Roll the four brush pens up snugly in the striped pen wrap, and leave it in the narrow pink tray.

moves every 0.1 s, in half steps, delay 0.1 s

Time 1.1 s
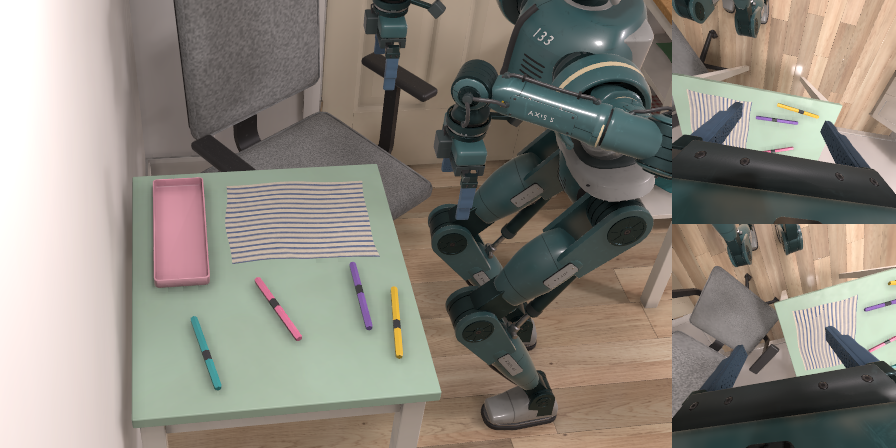C543 R533761632500600500511500401110e547718706 L560764550500600500511500401110e631717527

hold
L498500500
L492502503502502506500
L481506507503506514500
L469508512504508522500
L455508519506510530500e501536484
L442506526507514541500e501550480
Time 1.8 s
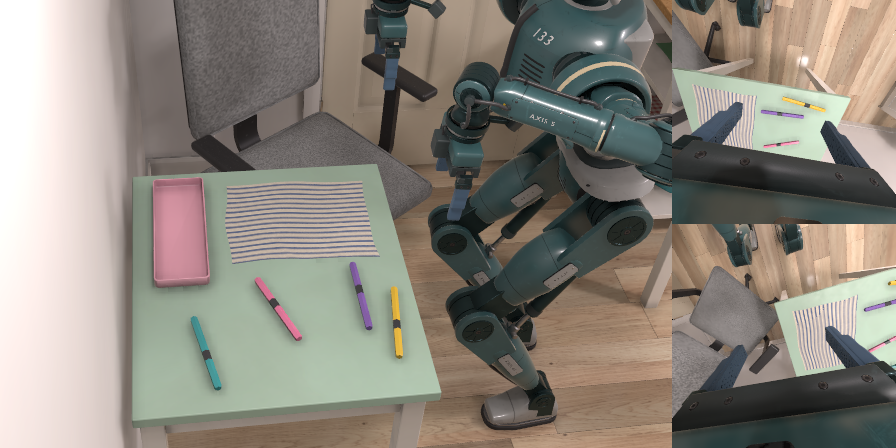C543 R533761632500600500511500401110e547718706 L556766552490599502507503400110e631720526

L432498529507518549500e504558478
L424486527504520556500
L417476514498522562500
L412470496484524563500e507538490
L411468476466526562500e508514497
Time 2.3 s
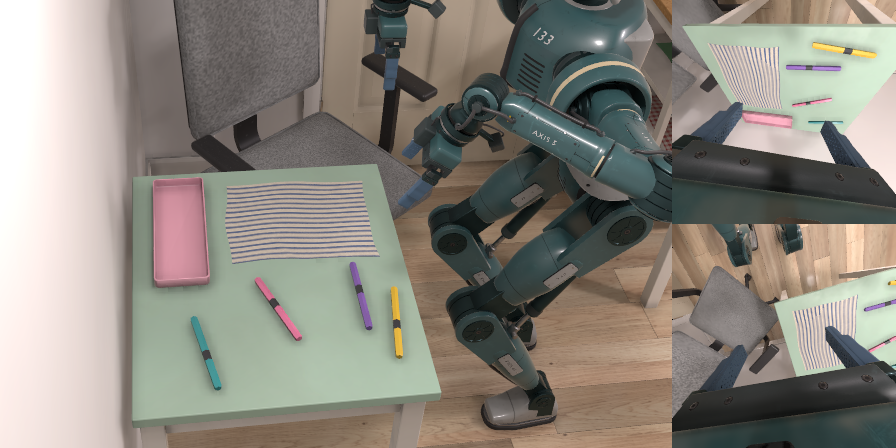C543 R533761632500600500511500401110e547718706 L537764558448585511488505401110e632734521

L418468462450528559500e508500501
L429468457436532556500e510492503
L441468460428536551500e510486505
L456470473423540545500e512484505
L469474486419542540500e514484505
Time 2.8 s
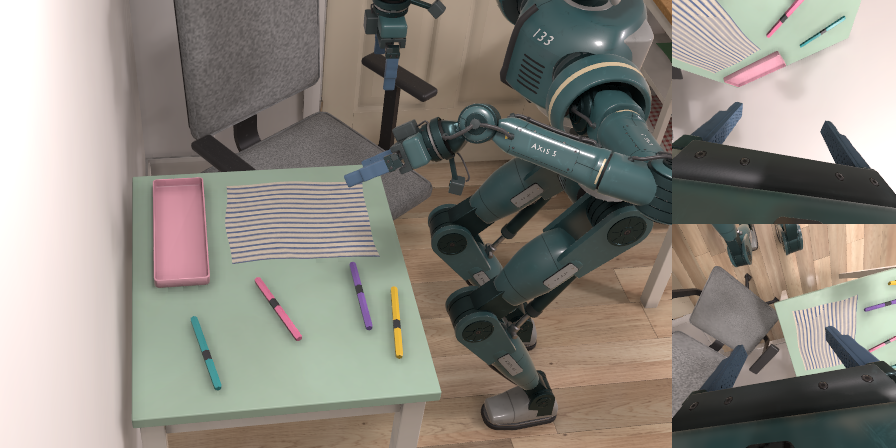C543 R533761632500600500511500401110e547718706 L516755549413549500471449419110e634733521

L484484499417546536500e516484505
L497500508418548530500e518484505
L511516515420548525500
L523530516425546517500
L531540512431544511500
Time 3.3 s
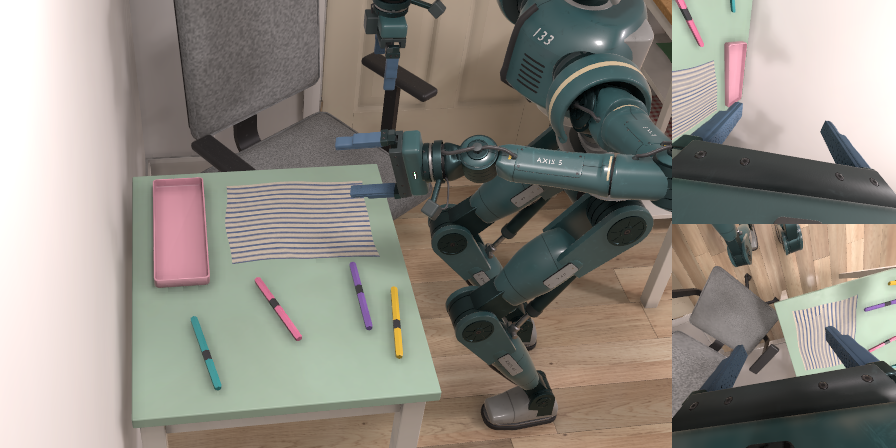C543 R533761632500600500511500401110e547718706 L513753549404523515475403493110e638729523

L540548507435542508500
L544552503444540504500
L544552501452536501500
L542548499462530497500e514488507
L536540498470524496500e512494505
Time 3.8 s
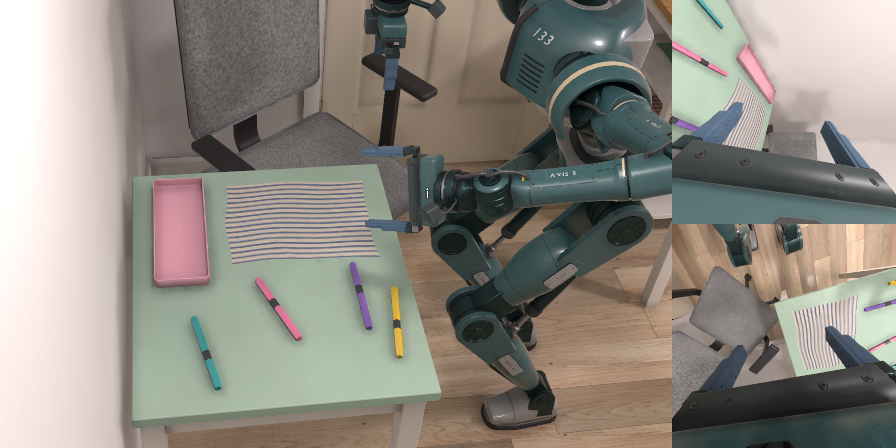C543 R533761632500600500511500401110e547718706 L524767551413533537493418557110e643724526

L528528498478516496500e510496505
L518518497488510499500e504494504
L508508501496506500500e500496502
Le498498500
hold
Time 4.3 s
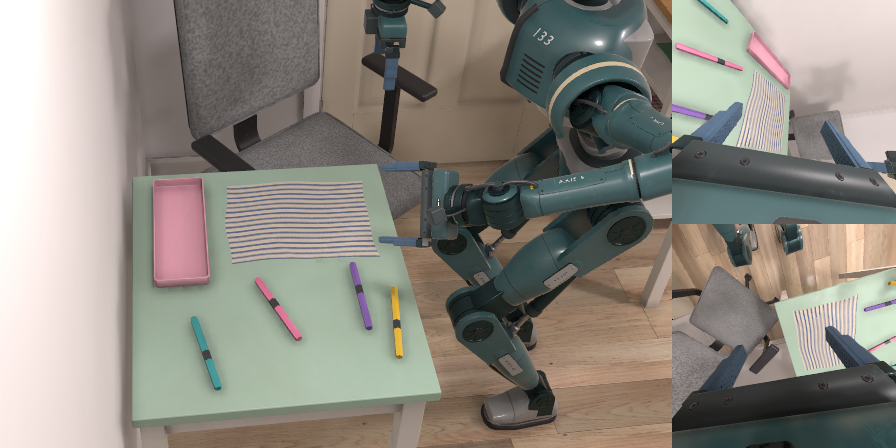C543 R533761632500600500511500401110e547718706 L530773551418540541499427569110e645723526

hold
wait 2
L502498506498504502500
L505496516498512506500
L506494528495520510500e505528490
L509492537493528514500e503538488
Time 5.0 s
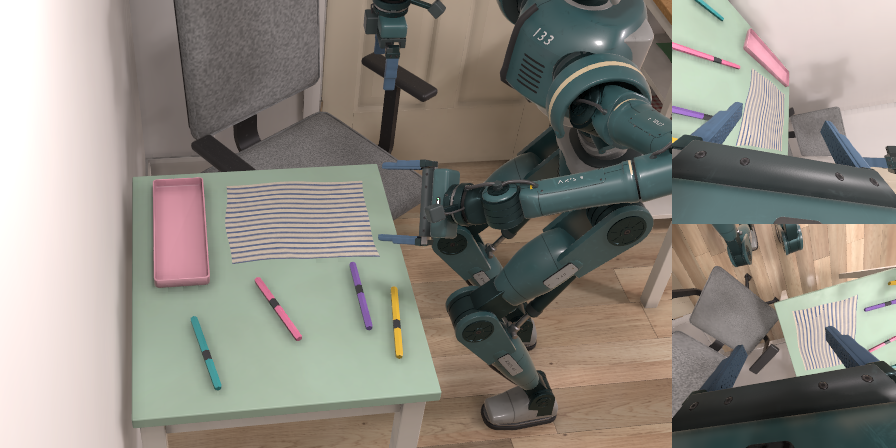C543 R533761632500600500511500401110e547718706 L530772553419539544503428569110e645724526

L515492547491536515500e501542486
L520494558489542519500e499550484
L524496566484548523500e491556483
L529500572480556525500e479558485
L533504574478560527500e473560484
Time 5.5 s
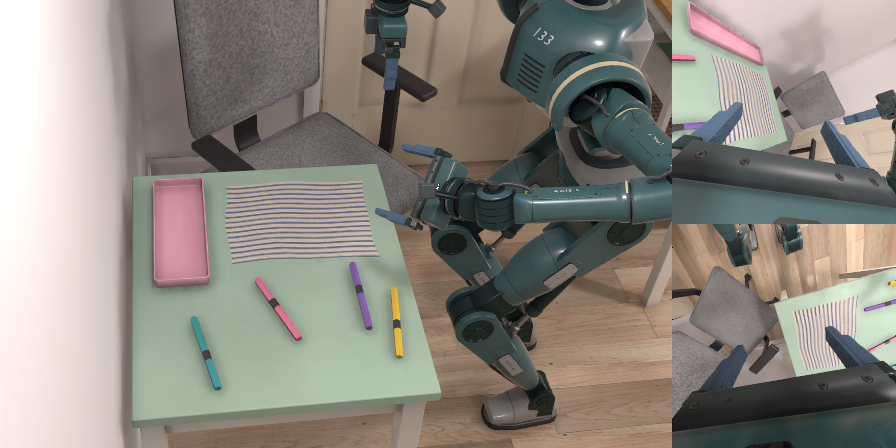C543 R533761632500600500511500401110e547718706 L535770566433532567539439569110e645736522

L539510575474564530500e463562485
L541516571468568532500e451556489
L540522561462570533500
L537526551458572533500
L531530538456570531500e422532499
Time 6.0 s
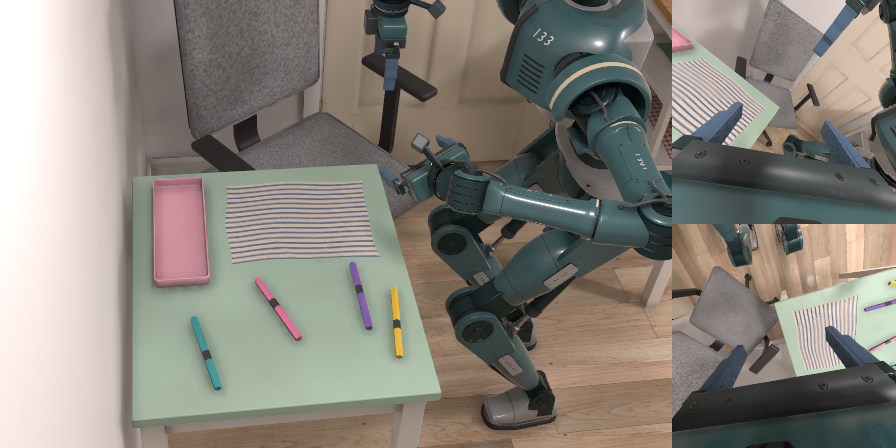C543 R533761632500600500511500401110e547718706 L546774587476544587591479536110e629754519

L522530524452568531500e420512502
L514526507446564530500e419500508
L505520492444560526500e423494511
L495512482444554524500e423484517
L486502475444548522500e431478517
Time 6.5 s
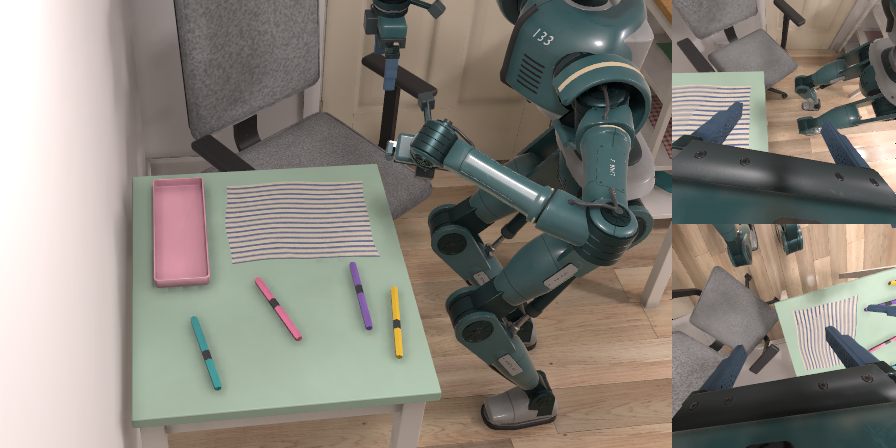C543 R533761632500600500511500401110e547718706 L550781591505576565598508483110e612755520

Re500500500 L480492471446540520500e440470520
L478484468451534517500e451466519
L478478468455528515500e457468519
L480476473461520513500e467468518
L483478479469514510500
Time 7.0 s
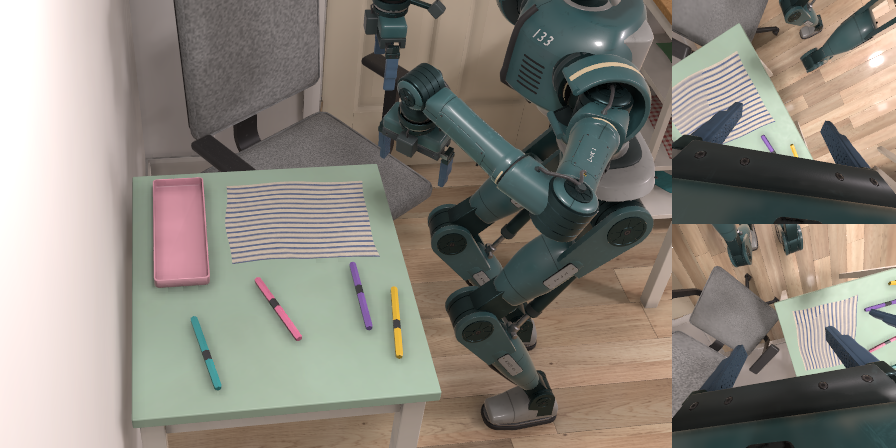C543 R533761632500600500511500401110e547718706 L545778582504599515582506443110e595746526

L489482483477510506500
L493488489486506503500
L496494496
hold
L500500500500500500500
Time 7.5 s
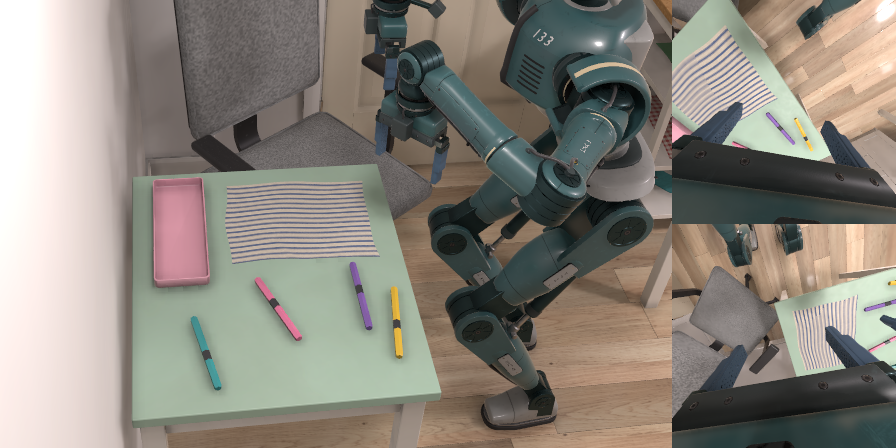C543 R533761632500600500511500401110e547718706 L542774579500600500578500438110e592743528

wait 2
B501502500
B503506499
B506511499
B510516498
B513521497
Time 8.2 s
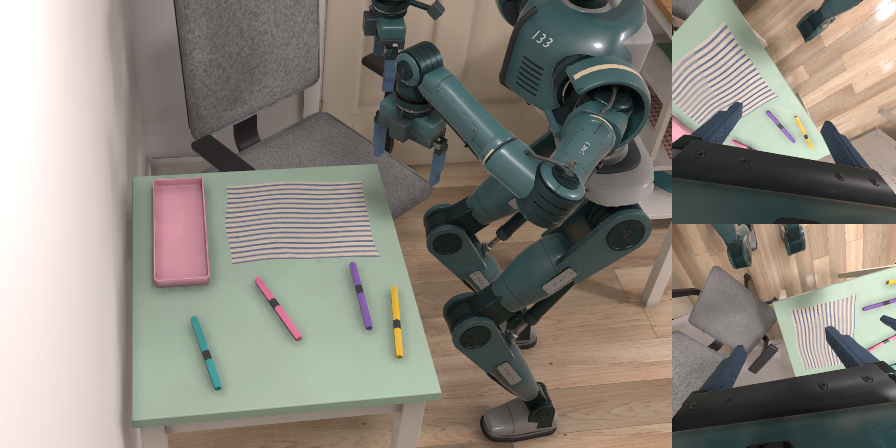C543 R532761629500600500511500401110e545718701 L541774576500600500578500437110e590743524

B515525497
B516528497
B518531496
B520534496
B521536496
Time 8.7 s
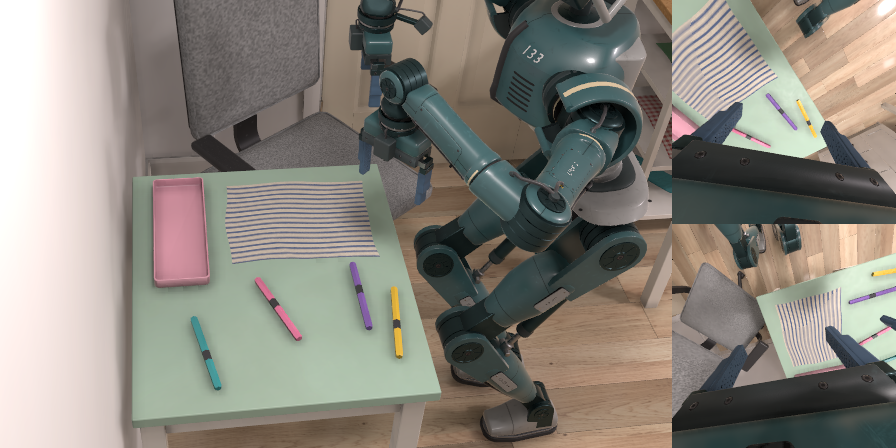C543 R525761616500600500510500400110e540718690 L534774563500600500577500436110e583743512

B522536495
B522536495
B521536496
B520535496
B519532496
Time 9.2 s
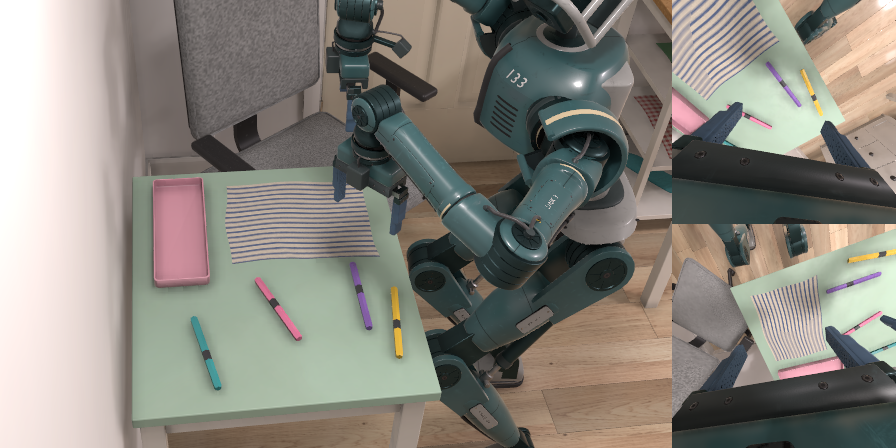C543 R514761595500600500508500400110e529718667 L521775542500600500576500435110e569743488

B518529496
B516526497
B514523497
B511519498
B508514498
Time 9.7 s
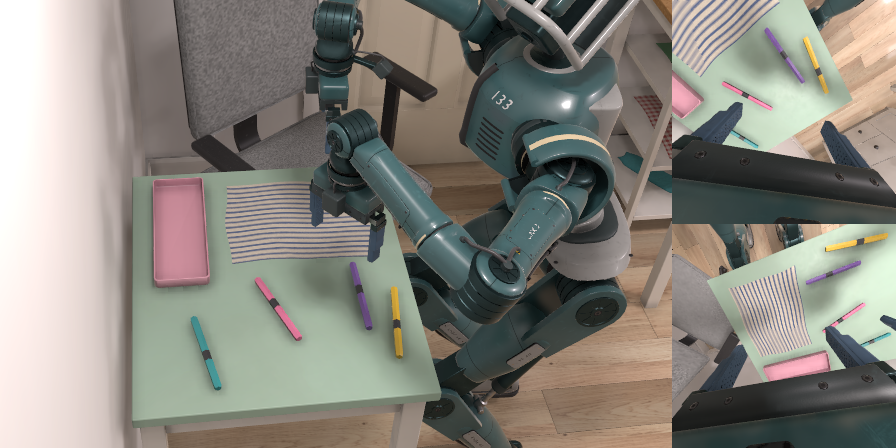C543 R506761581500600500507500400110e522718653 L513775528500600500575500434110e560743474

B504508499
hold
hold
hold
hold
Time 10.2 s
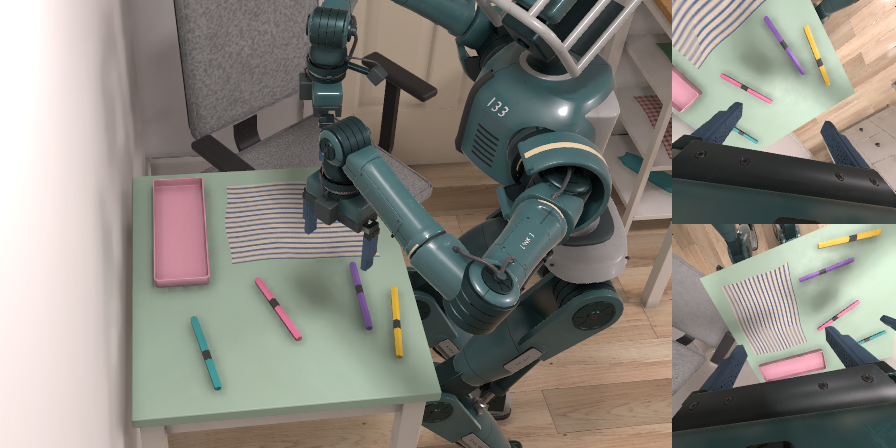C543 R505761579500600500506500400110e522718652 L511774526500600500575500434110e559743472

hold
L474520492500486500460
L449540484500470500460
L439548480500464500460
L439546480500464500460
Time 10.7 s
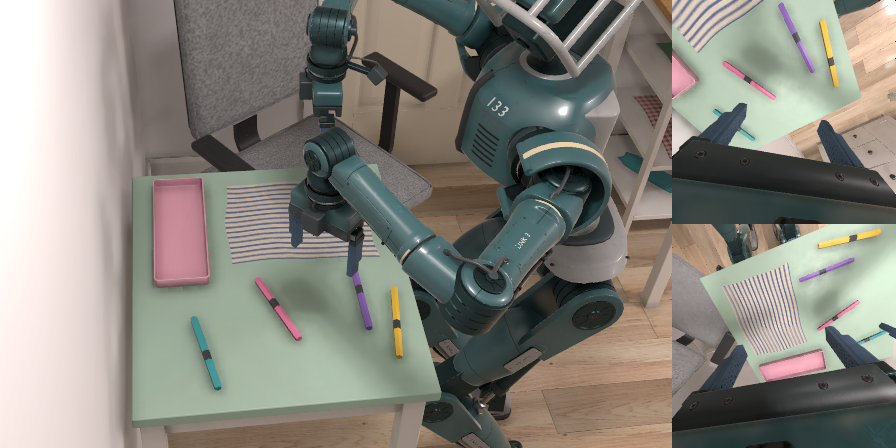C543 R504761579500600500506500400110e522718652 L504780523501600500584500445095e557745473

L439546482500464502460
L439548482498464502460
L439548480498464502464
L439546480500464502500
L439546480500464502500
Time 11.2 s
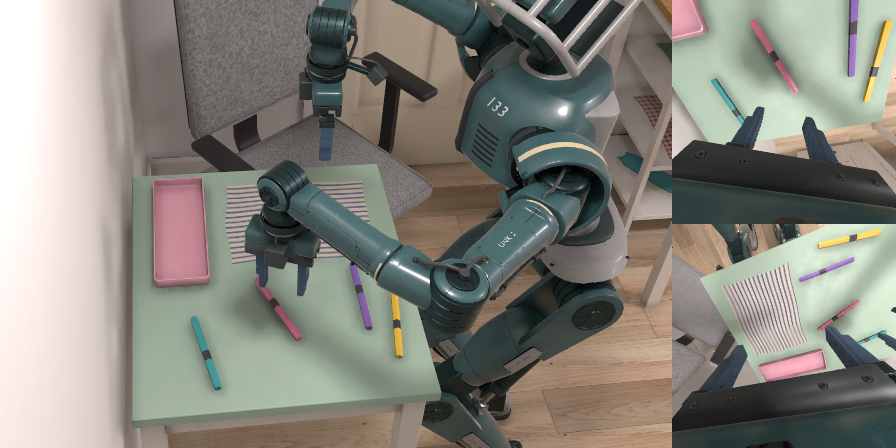C543 R504761579500600500506500400110e522718651 L487793518501600500597499476050e550749477

L439546482500464502500
L437548482500464502500
L437546482500464502500
L439546480498464502500
L439546482498466502500
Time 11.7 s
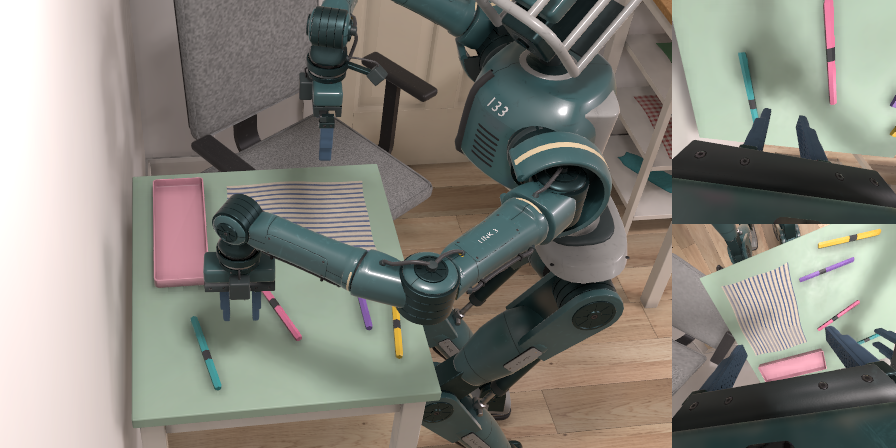C543 R504761579500600500506500400110e522718651 L469807512500600500599500514037e540755487

L437546482500466502500
L441542482500466502500
L465526490500478502500
L486508497
hold
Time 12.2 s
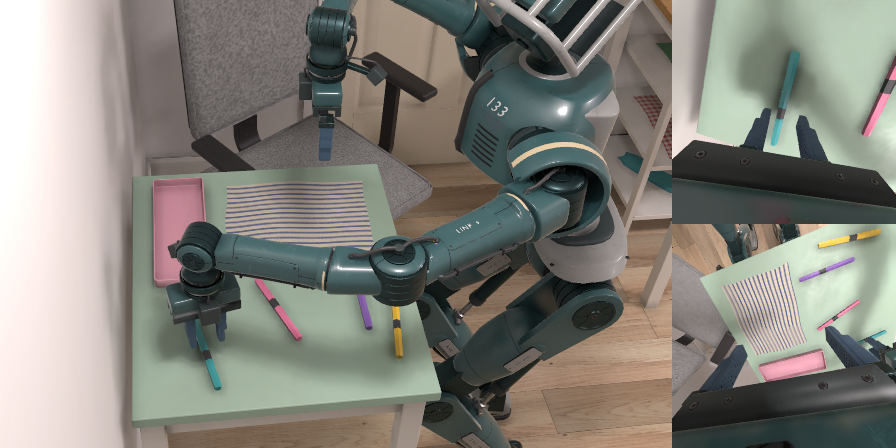C543 R504761579500600500506500400110e522718651 L458815509500600500593500536037e532758497

hold
hold
hold
L498522502500500500497
L496542504
L498546504
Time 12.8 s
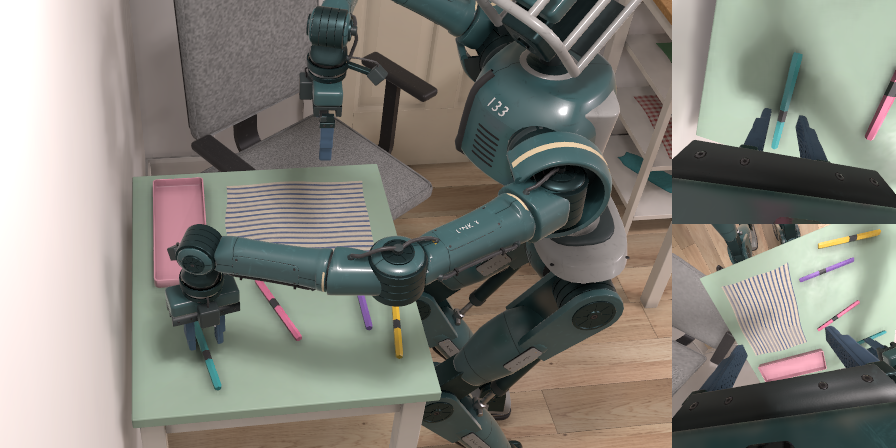C543 R505761579500600500506500400110e522718651 L457818509500600500593500536033e532759498

L498534502
L500520500
hold
L500500500
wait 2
R504518526500516500460 L500500500500500500475
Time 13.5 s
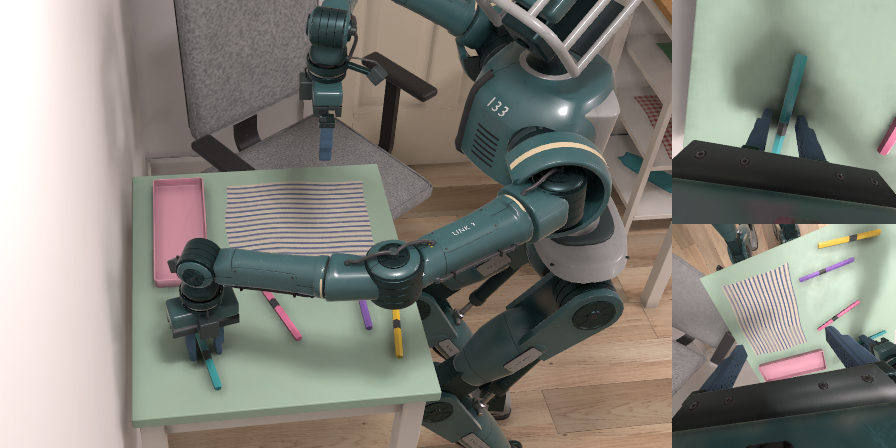C543 R504761579500600500506500400110e522718651 L457824509500600500593500536034e532762499

R508536553500530500460
R509542567500536500460
R510542565500536500460
R510542563500536500460
R510542563500536498460 L500496500
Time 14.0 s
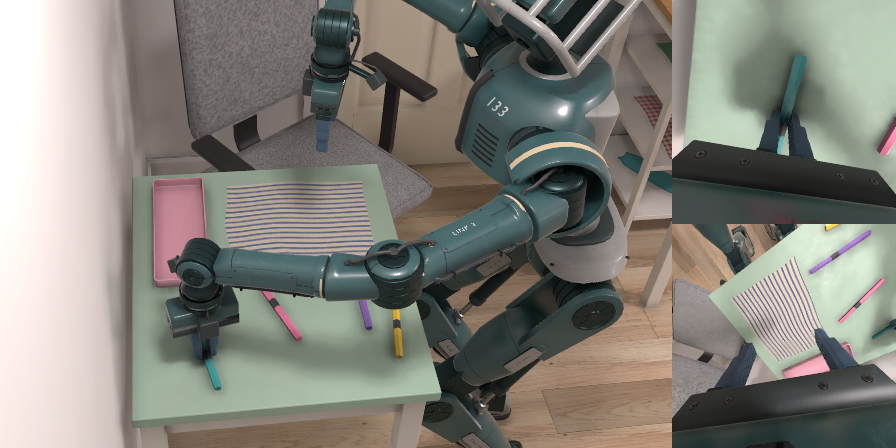C543 R506769591499600500482500402078e521720665 L457824509500600500593500536013e532762499

R510542563500536498467e514510561 L500472502500500500494
R510542563502536500500 L503448508500502500500
R510540563502536500500 L518448535500504500500
R510540563500536500500 L533466566500506500500e510478479
R510542565500536500500 L542484587500506500500
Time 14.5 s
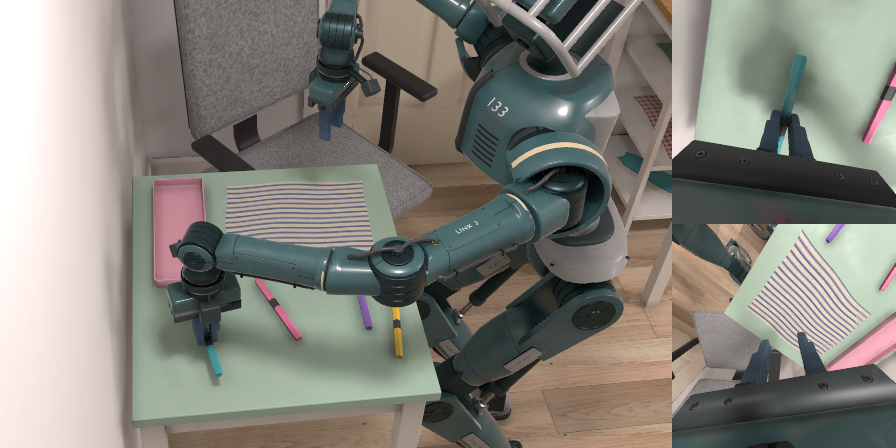C543 R509782610500600500446500416036e526725686 L460815515499600500594501534013e533757496

R510540565500536500500 L545494597500506498500
R510540563500536498500 L547500602500508498500
R510542563500536500500 L547500602500508498500
R510542563500536500500e533520550 L547500600500508500500
R510542563500536500500e535518547 L547500600502508500500
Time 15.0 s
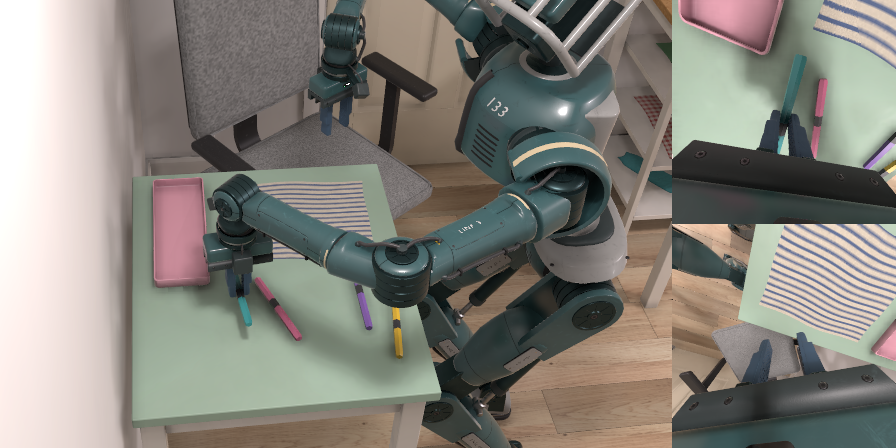C543 R511792626500600500423500436036e532730698 L471814538500600499596500528013e533757496

R510540563502534500500 L547500602502508500500
R510540563500534500500 L545500601500506500500
R508542563500536500500 L547500602500508500500
R510542563500536500500 L547500600500508498500
R510542563502536500500 L545498597500508498500
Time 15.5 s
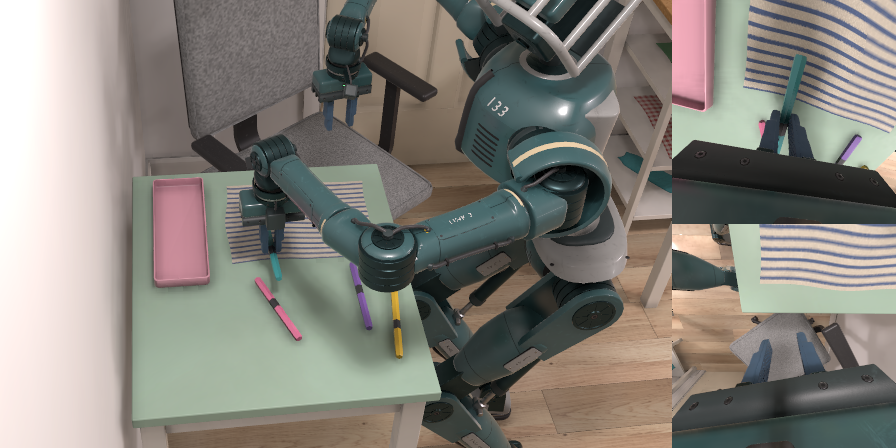C543 R514805645500600500405500468036e546739714 L485814569499600500598501520013e527758508

R508538559502534500500 L545498599500508500500
R505524536500520500500 L545502597502508500500
R503508512500506500500 L542508589502506500500
L530526562500504500500
L516540535500502500500
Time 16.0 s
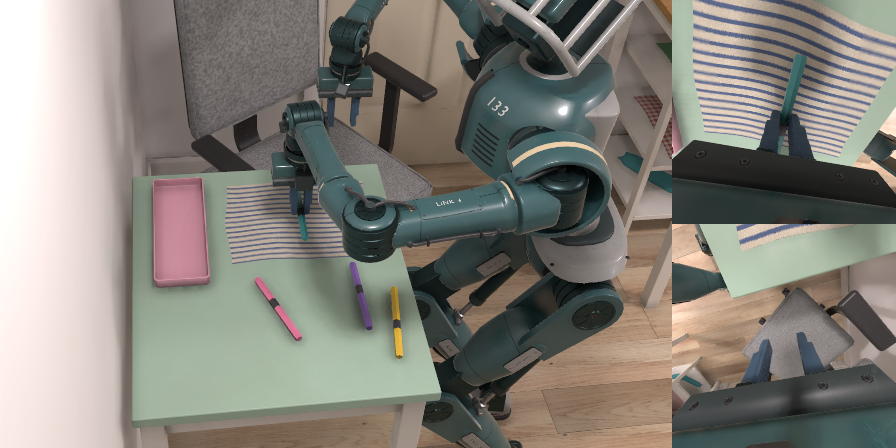C543 R516811655500600500401500487036e553743720 L496814592500600500599500514013e522759521

L507530515
L502510504
hold
hold
hold
L500508494500502500500
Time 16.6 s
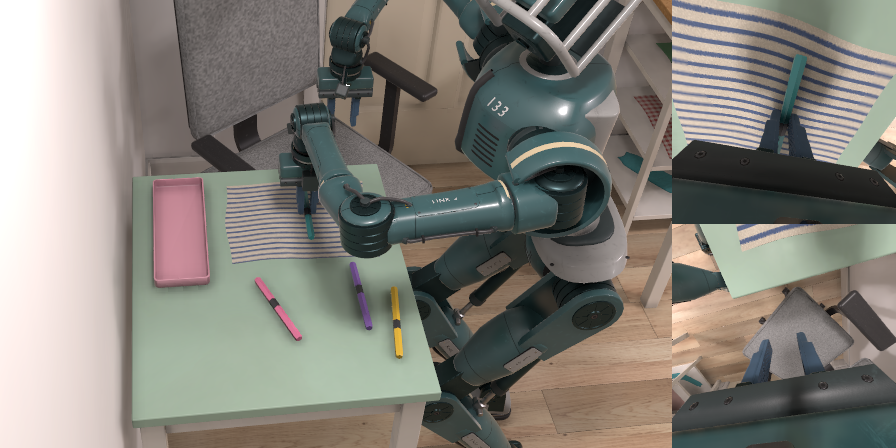C543 R516811655500600500401500487036e552743719 L499820597500600500599500513013e522762525

L503518492
L502520494
L500516498
hold
hold
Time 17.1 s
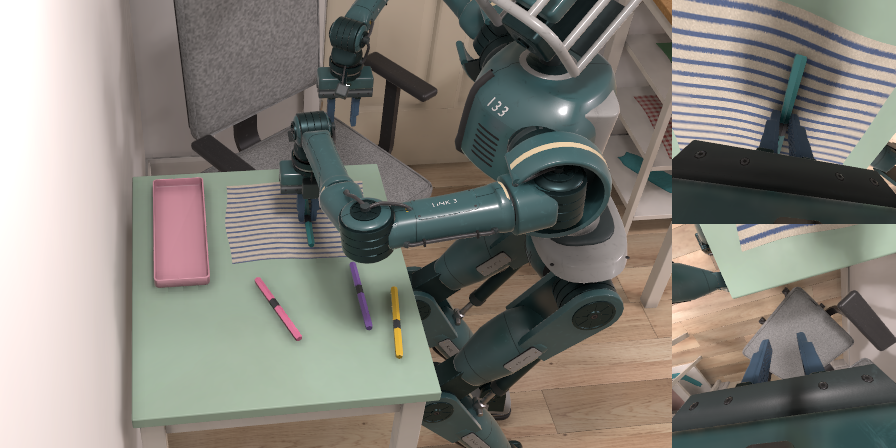C543 R516811655500600500401500487036e552743719 L499824596500600500599500512013e522764524

L500500500
hold
L500500500500500500510
L500500500500500500508
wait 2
L500496500
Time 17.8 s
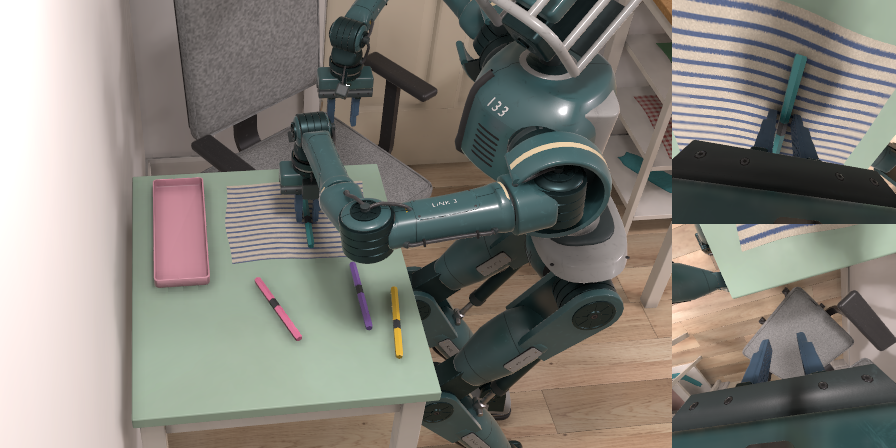C543 R516811655500600500401500487036e552743719 L499824596500600500599500512021e522764524

L500476500
L498454494
L494450470500494500500
L490462441500488500500
L484480419500484500500
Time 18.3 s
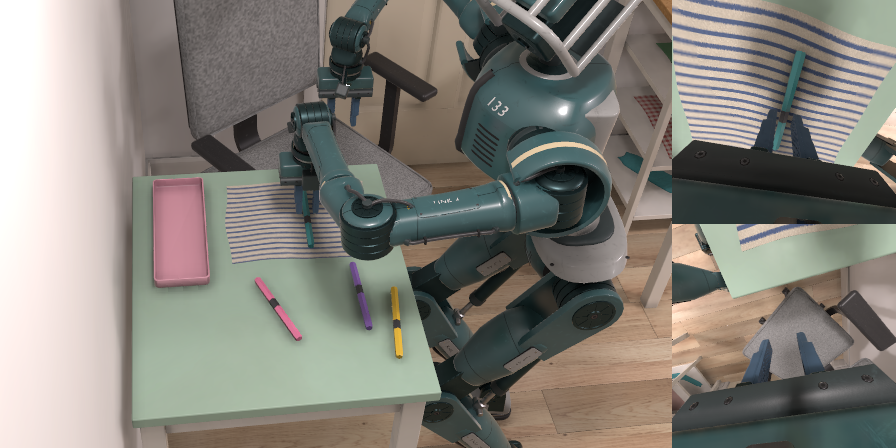C543 R516811655500600500401500487036e552743719 L498815591499600500599501515021e523759518

L482494407500482498500
L481502402500480498500
L481504402500480500500
L481502402500480500500
L481502400498480500500
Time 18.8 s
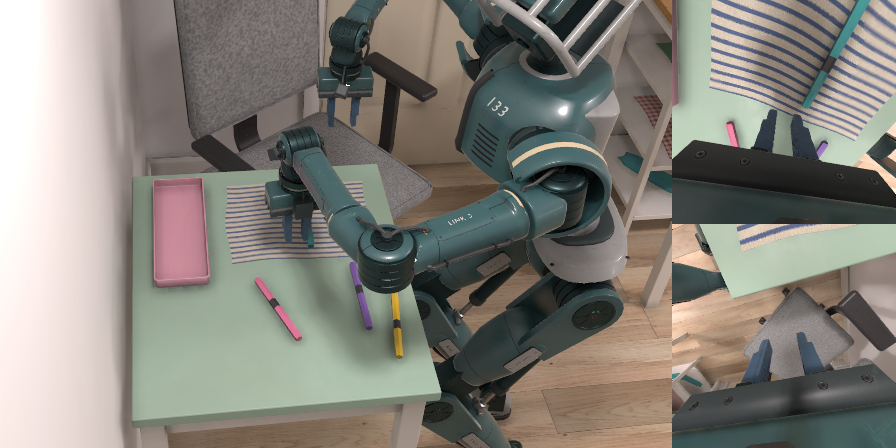C543 R516811655500600500401500487036e552743719 L493814568500600501595500531021e530759502

L481502400498482500500
L483502403500482500500
L482502409500482500500
L484502419500484500500
L489500451500490500500
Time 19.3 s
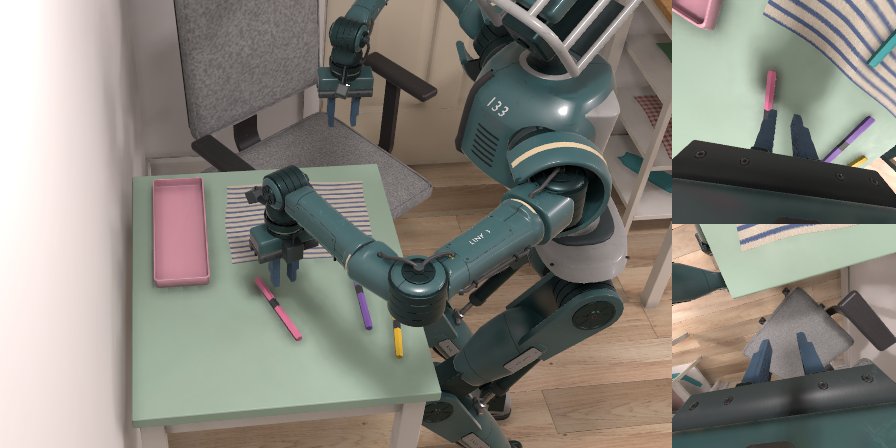C543 R516811655500600500401500487036e552743719 L488815542500600500588500547021e540758487

hold
hold
L500500502498500500500
L500500500
hold
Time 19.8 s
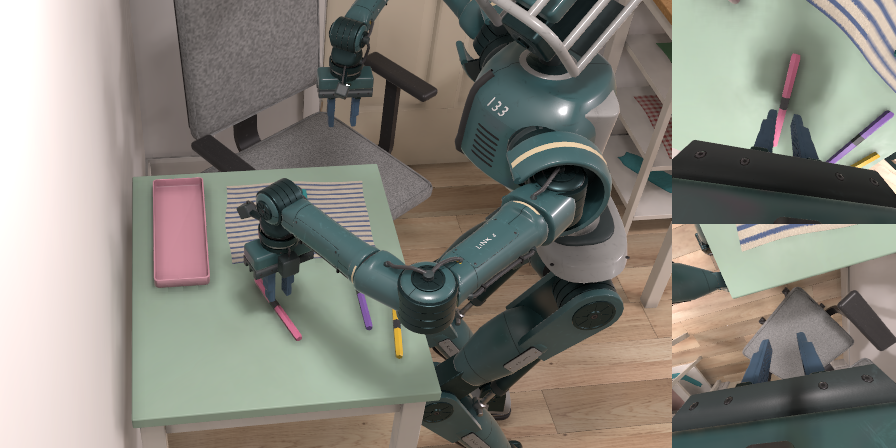C543 R516811655500600500401500487036e552743719 L487815536500600500586500551021e542758485

hold
L500522500500500500513
L498544500
L498548500
L500538500
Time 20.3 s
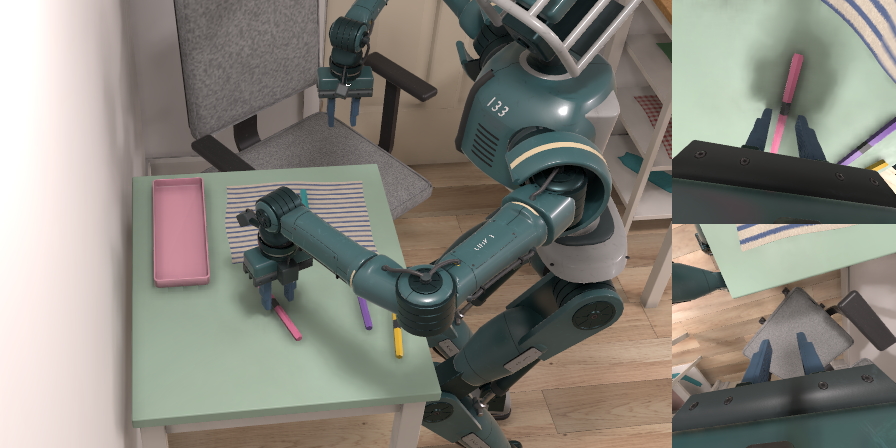C543 R516811655500600500401500487036e552743719 L487821535500600500586500551034e542760485

L500522500
hold
hold
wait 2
L500500500500500500474
hold
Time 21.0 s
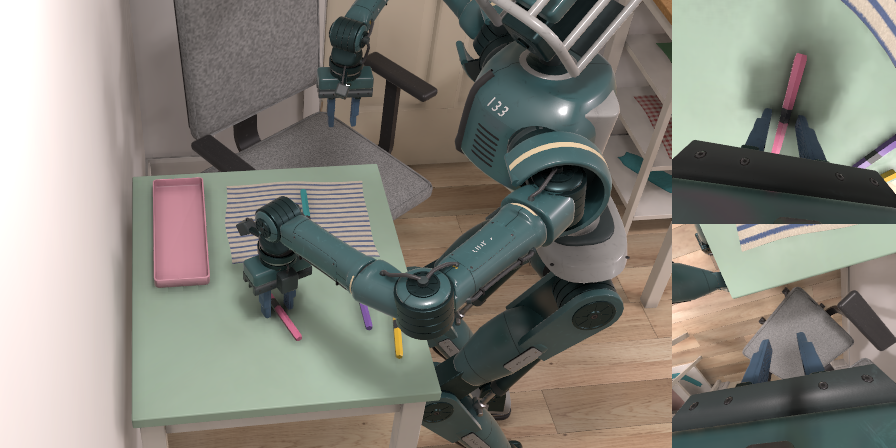C543 R516811655500600500401500487036e552743719 L487824535500600500586500551034e542762485

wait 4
L500500500500500500494
hold
hold
hold
L500494500
L500474502
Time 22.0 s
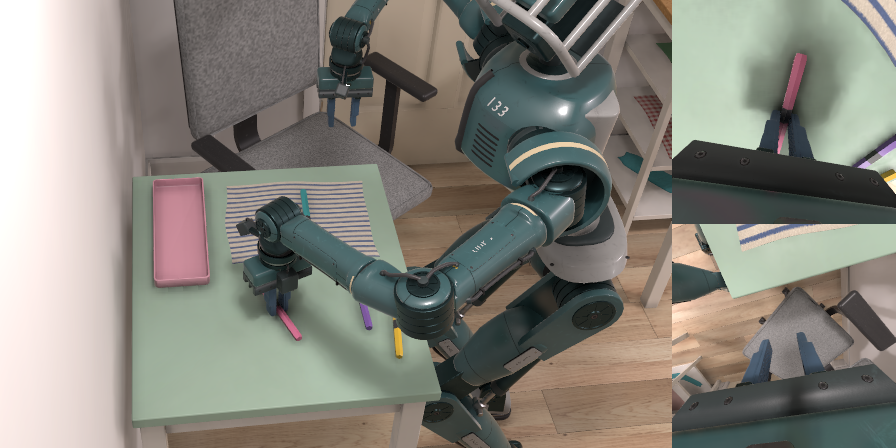C543 R516811655500600500401500487036e552743719 L487824535500600500586500551013e542762485

L502454506e498474498
L510450531500506500500
L518460557500512500500
L525478580500516500500
L528494592500516500500
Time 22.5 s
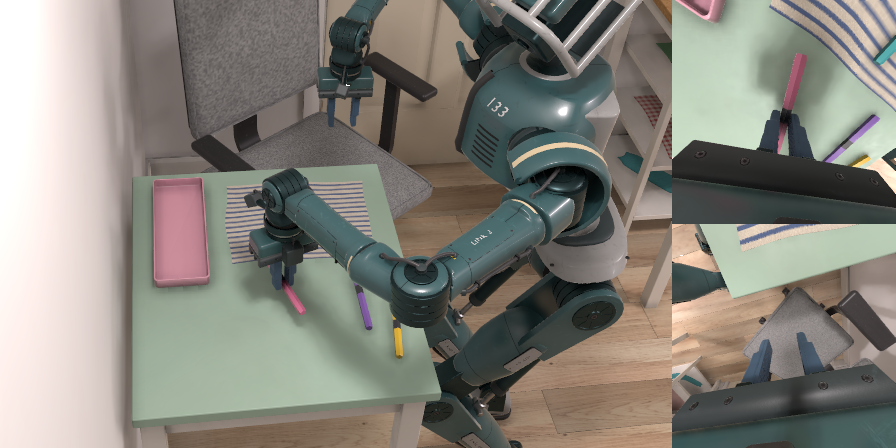C543 R516811655500600500401500487036e552743719 L490814547500600500590500544013e538758489

L531500596500518500500
L531500596500520500500
L531500596500520500500
L529500596500518500500
L529500596502518500500
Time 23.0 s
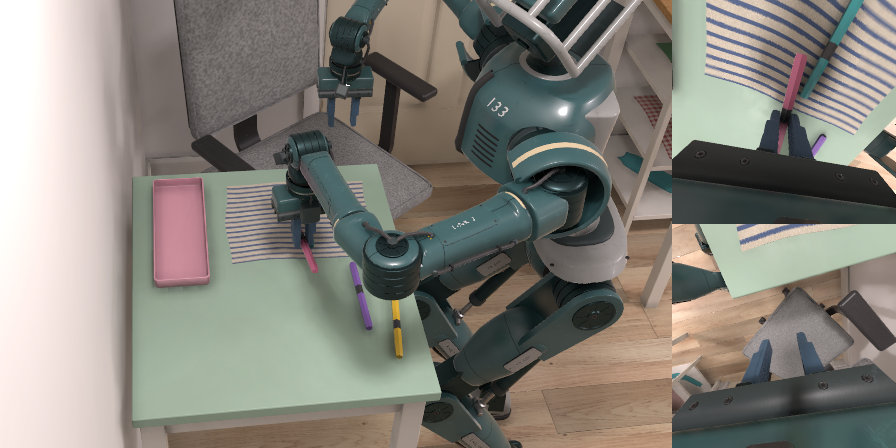C543 R516811655500600500401500487036e552743719 L498814571499600499596501529013e530758501

L529500596502518500500
L530502592500516500500
L526508584500516500500
L518526557502512500500
L510540529502506500500
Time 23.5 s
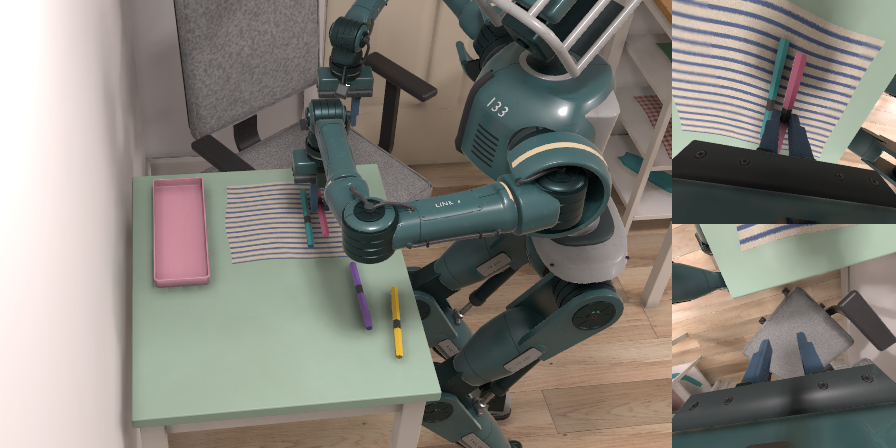C543 R516811655500600500401500487036e552743719 L506815595500600500599501514013e523760520

L503528510
L500510502
L500500500500500500500
hold
hold
L502516498
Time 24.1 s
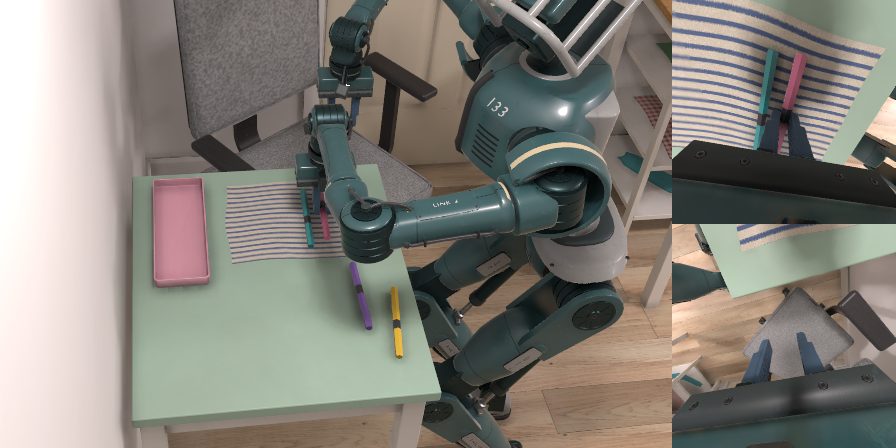C543 R516811655500600500401500487036e552743719 L506820597500600500599500513013e522763523

L504528496
L502522496
hold
hold
hold
L500500500500500500510
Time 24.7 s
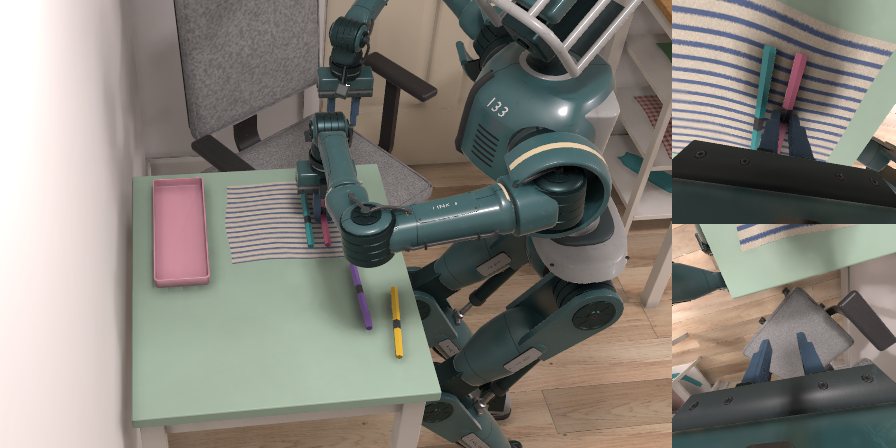C543 R516811655500600500401500487036e552743719 L507824597500600500599500513013e523765523

L500500500500500500508
hold
hold
L500486500
L500462500
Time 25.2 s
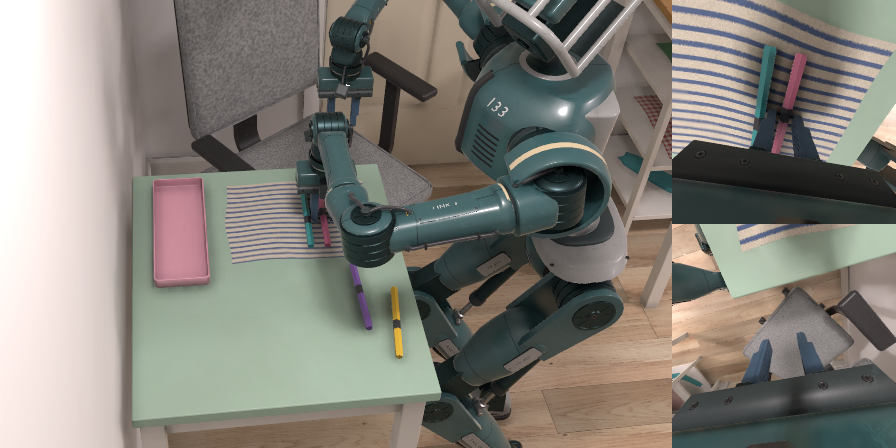C543 R516811655500600500401500487036e552743719 L507824596500600500599500513023e523764523

L509450485
L521456457500502500500
L535472432
L542488417500504500500e528484418
Re500492500 L546498411500506498500
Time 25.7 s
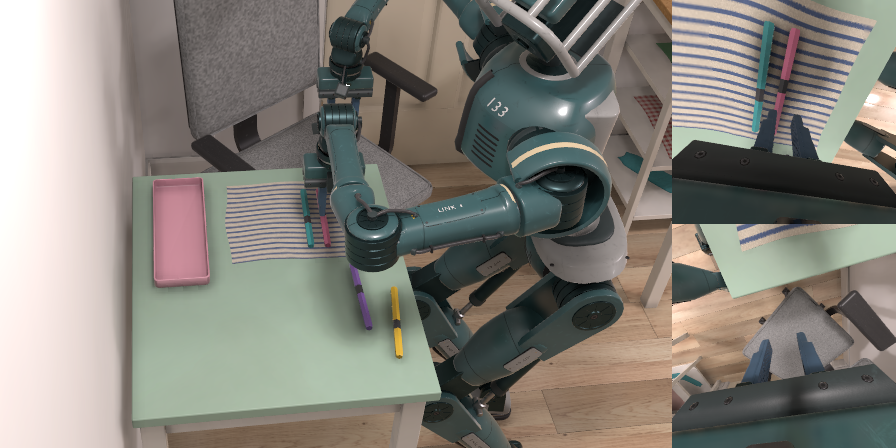C543 R516811655500600500401500487036e552743719 L512814586499600500599501511021e526759509

L546502409
L547502407498504498500
L549504407498506498500
L548504409500506500500
L548502409500504500500
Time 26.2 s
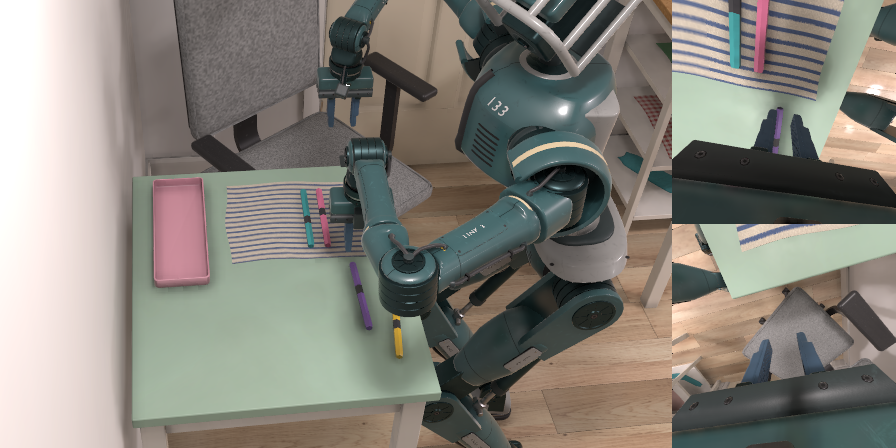C543 R516811655500600500401500487036e552742719 L525814561499600500600501506021e542758485

L546502409498504498500
L546502409498504498500
L546502409500504498500
L544502413500506498500
L532502436
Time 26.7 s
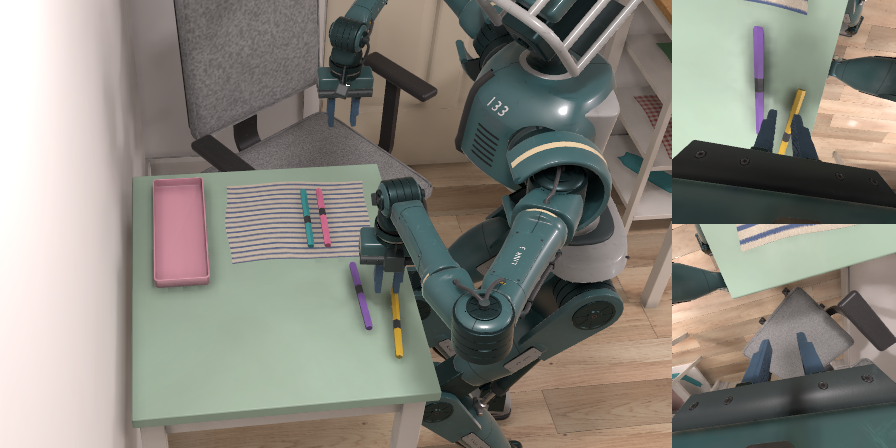C543 R516811655500600500401500487036e552742719 L537815536500600501600500503021e571756466

L516500471
L502500494
hold
hold
hold
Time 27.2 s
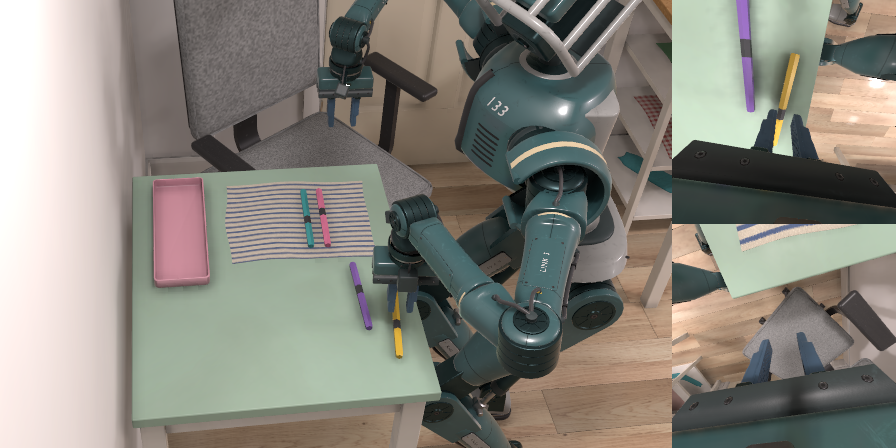C543 R516811655500600500401500487036e552742719 L540815530500600500600500501021e576756464

L496522502500500500513
L494544504
L496548502
L498538500
L500520500
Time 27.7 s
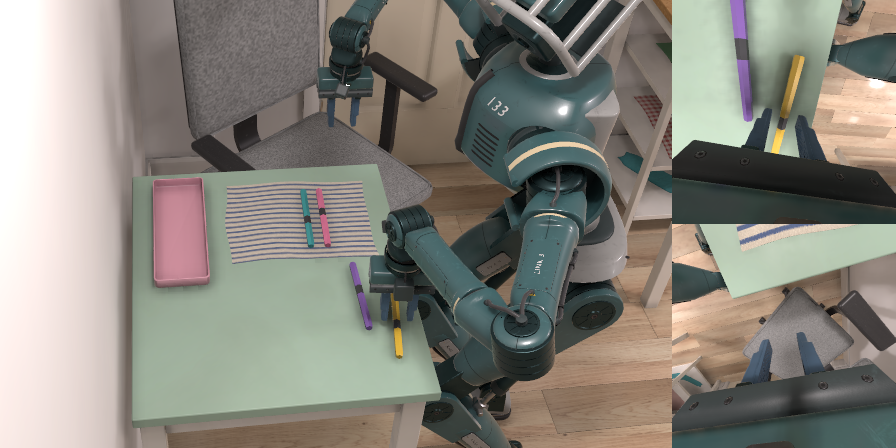C543 R516811655500600500401500487036e552742719 L539822530500600500600500501034e575758465

hold
hold
L500500500500500500474
hold
hold
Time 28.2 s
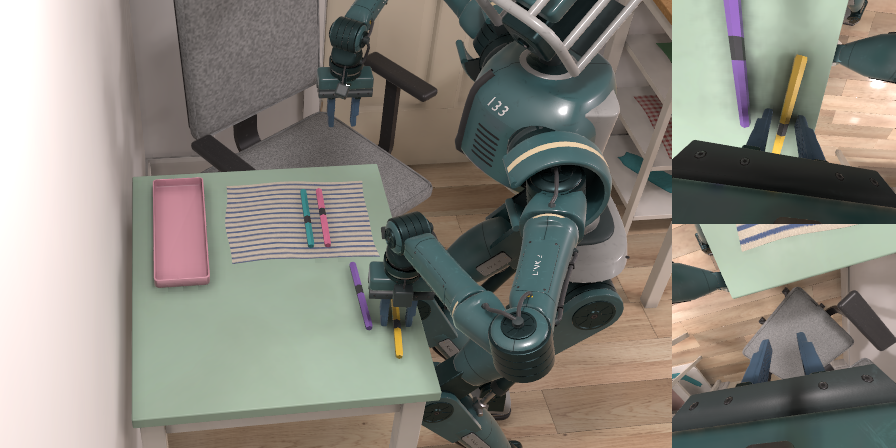C543 R516811655500600500401500487036e552742719 L539825530500600500600500501028e575759465

hold
hold
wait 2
L500500500500500502494
hold
L500500500500500500500
